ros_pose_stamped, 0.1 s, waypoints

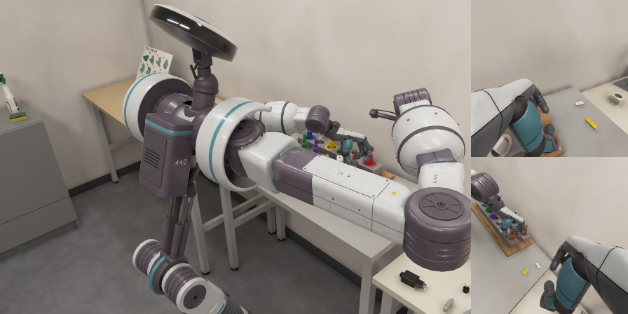R 534 -402 324, 0 -1 -100, 97 25 0, 15, tips 25 33 133, 26 83 135, 9 54 93. L 685 -161 135, -12 -47 -87, -97 24 1, 15, tips 24 -33 133, 26 -82 135, 9 -55 92. Base. Camera -563 -899 1008, 56 67 -50, 73 -68 -9
right_pose: {position: {x: 0.5344, y: -0.4018, z: 0.3240}, orientation: {x: 0.611, y: 0.791, z: -0.003, w: 0.001}}
right_gripper: {position: 0.0146}
right_thumb: {thumb_x: 0.0246, thumb_y: 0.0334, thumb_z: 0.1332}
right_index: {index_x: 0.0257, index_y: 0.0827, index_z: 0.1352}
right_middle: {middle_x: 0.0088, middle_y: 0.0541, middle_z: 0.0929}
left_pose: {position: {x: 0.6854, y: -0.1612, z: 0.1354}, orientation: {x: 0.598, y: -0.761, z: 0.153, w: 0.201}}
left_gripper: {position: 0.0148}
left_thumb: {thumb_x: 0.0244, thumb_y: -0.0333, thumb_z: 0.1334}
left_index: {index_x: 0.0258, index_y: -0.0823, index_z: 0.1349}
left_middle: {middle_x: 0.0086, middle_y: -0.0547, middle_z: 0.0925}
base: {forward: 0.0000, left: 0.0000, turn_left: 0.000}

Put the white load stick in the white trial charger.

right_pose: {position: {x: 0.5349, y: -0.4017, z: 0.3245}, orientation: {x: 0.611, y: 0.791, z: -0.003, w: 0.001}}
right_gripper: {position: 0.0149}
right_thumb: {thumb_x: 0.0249, thumb_y: 0.0339, thumb_z: 0.1334}
right_index: {index_x: 0.0255, index_y: 0.0839, index_z: 0.1364}
right_middle: {middle_x: 0.0088, middle_y: 0.0541, middle_z: 0.0930}
left_pose: {position: {x: 0.6955, y: -0.2144, z: 0.1102}, orientation: {x: 0.596, y: -0.754, z: 0.174, w: 0.214}}
left_gripper: {position: 0.0161}
left_thumb: {thumb_x: 0.0249, thumb_y: -0.0332, thumb_z: 0.1338}
left_middle: {middle_x: 0.0086, middle_y: -0.0547, middle_z: 0.0926}
base: {forward: -0.0002, left: 0.0005, turn_left: 0.000}
